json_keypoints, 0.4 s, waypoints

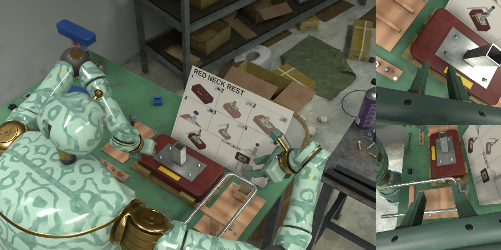R 470 -296 261, -7 74 -67, 100 9 -1, 47. L 405 78 131, 50 9 -86, 36 -93 10, 30. Base. Camera -290 -664 1298, 54 44 -72, 61 -79 -2
{"right": {"points": [478.1, -383.9, 342.1, 436.6, -298.5, 261.6, 502.8, -292.5, 261.2]}, "left": {"points": [345.5, 67.3, 234.3, 414.0, 55.0, 133.3, 396.1, 101.7, 128.1]}, "base": [0.0, 0.0, 0.000]}

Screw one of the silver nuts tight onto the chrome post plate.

{"right": {"points": [478.4, -383.8, 342.0, 436.8, -298.4, 261.4, 503.1, -292.5, 261.0]}, "left": {"points": [344.8, 137.6, 230.5, 389.4, 129.4, 116.5, 355.6, 166.4, 111.8]}}
